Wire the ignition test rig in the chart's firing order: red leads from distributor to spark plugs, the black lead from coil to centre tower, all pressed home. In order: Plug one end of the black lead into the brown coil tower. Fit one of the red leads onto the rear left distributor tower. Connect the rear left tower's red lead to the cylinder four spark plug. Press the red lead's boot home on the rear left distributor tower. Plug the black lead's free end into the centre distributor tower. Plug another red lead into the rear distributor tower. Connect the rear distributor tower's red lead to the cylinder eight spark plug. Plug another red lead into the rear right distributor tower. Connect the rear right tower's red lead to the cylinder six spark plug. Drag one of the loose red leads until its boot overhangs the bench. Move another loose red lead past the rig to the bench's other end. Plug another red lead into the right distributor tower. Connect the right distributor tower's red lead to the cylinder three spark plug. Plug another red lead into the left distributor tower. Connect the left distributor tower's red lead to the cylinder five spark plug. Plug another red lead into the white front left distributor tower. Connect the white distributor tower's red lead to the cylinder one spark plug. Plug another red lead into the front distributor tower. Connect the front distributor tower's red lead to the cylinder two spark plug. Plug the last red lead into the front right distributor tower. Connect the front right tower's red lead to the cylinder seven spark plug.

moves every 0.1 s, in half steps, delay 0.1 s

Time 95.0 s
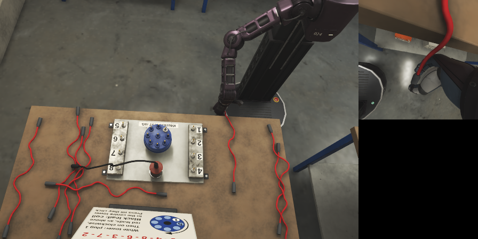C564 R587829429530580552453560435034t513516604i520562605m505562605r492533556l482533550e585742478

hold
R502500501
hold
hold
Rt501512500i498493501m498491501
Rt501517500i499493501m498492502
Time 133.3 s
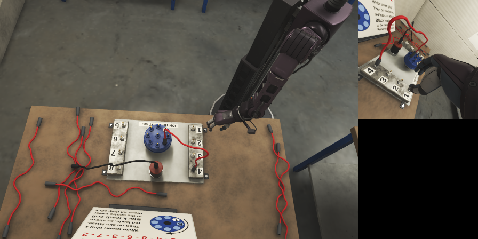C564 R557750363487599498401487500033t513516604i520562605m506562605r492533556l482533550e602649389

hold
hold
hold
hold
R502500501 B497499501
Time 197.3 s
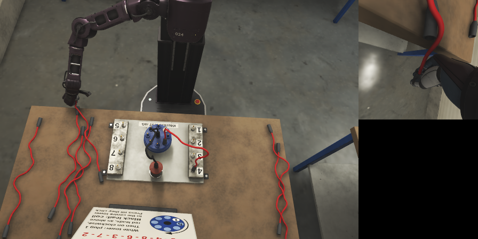C564 R384822430503585553443545431008t514529605i517550607m501551608r492534555l482533550e412725466

Rt495507498
Rt495509497
R502484501t495513495
R502456501t498520493i500493498
R502424501499498497500t500527489i500495498
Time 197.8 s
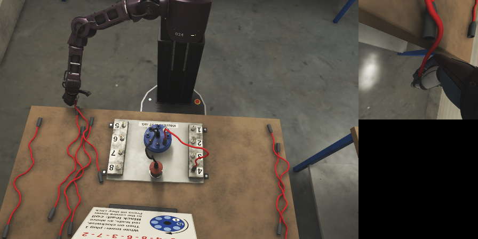C564 R384820430503585553443545431009t509526606i516545606m501550607r492534555l482533550e412724466

R502400501499496493500t503531487m502488494
R504388500496490489500
R506382496496486485500
R511382490495482482500
R515382482493480481500t499504499
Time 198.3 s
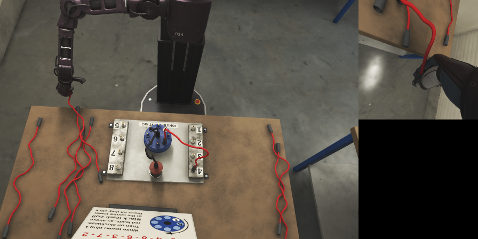C564 R385792429506586551454548425008t510531605i517550607m499553608r492534555l482533550e406697471

R524388471491478481500t499507498
R534396458490478478500t500510498
R545408444490478478500t502518495i500494498
R553418432488476477500t503524493m503489495
R563430428486474478500t504529489i500496499
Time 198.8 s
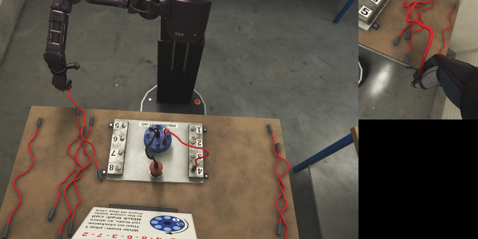C564 R392770420511588546475547415008t511527606i517546606m500550607r492534555l482533550e406684474

R573440430485474480500
R585448438485476480500
R596456447485476480500t496504498
R603468461482476481500t495505497
R610478475482476481500t494507496
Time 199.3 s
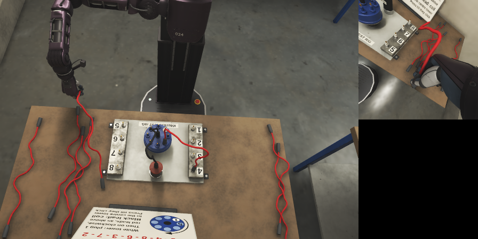C564 R412757404517591538502538407008t514528606i517548607m501550607r492534555l482533550e406687473

R614484486480476480500t496514493m502490495
R617490494480476482500t497520492i500496499
R619496494480478482500t499526490
R617500489480478482500
R613502474479480484500
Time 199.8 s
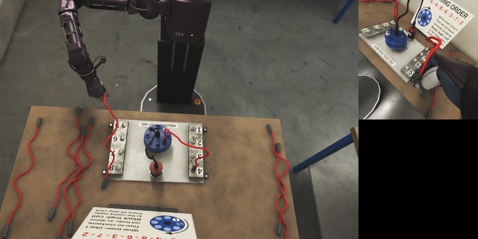C564 R441754401524593527526520406008t511529604i517548607m500551608r492534555l482533550e406688473

R604504455478480486500
R593504435478482486500
R581506418478482486500e523610434
R563506405480484486500e535598423
R547508396481486489500
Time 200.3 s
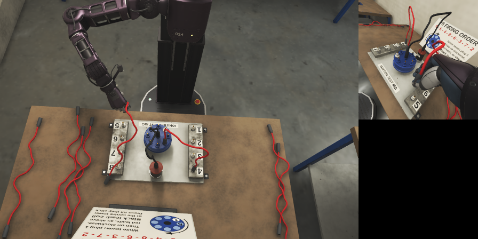C564 R464755387532594514543499410008t511530604i517548607m500552608r492534555l482533550e408710462

R539508390484490491500
R537508389487494494500
R542510394493496497500
R552512399
R548510423
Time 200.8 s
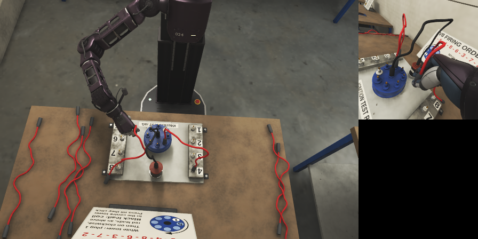C564 R476757357537592508549488414008t511530604i517549607m500552608r492534555l482533550e426729435

R527506460
hold
R498498504
hold
hold
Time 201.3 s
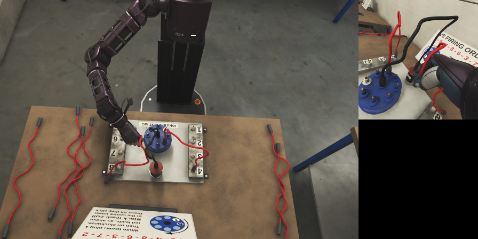C564 R479758352537593508549488414008t511530604i517549607m500552608r492534555l482533550e430730430

R545508503502502505500
R582516508506502511500
R591522513504502511500
R572522515503500508500
R543518513
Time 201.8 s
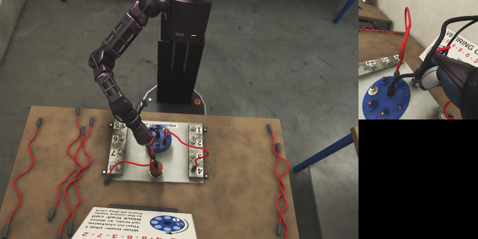C564 R494762354531594510549493413008t511530604i517549607m500552608r492534555l482533550e435732427

R518510508
R505504502
R504502500
hold
hold
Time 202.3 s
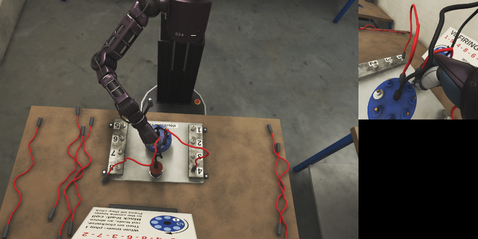C564 R496764354531594511549494413008t511530604i517549607m500552608r492534555l482533550e437733426

hold
hold
hold
R501498503
R500498504
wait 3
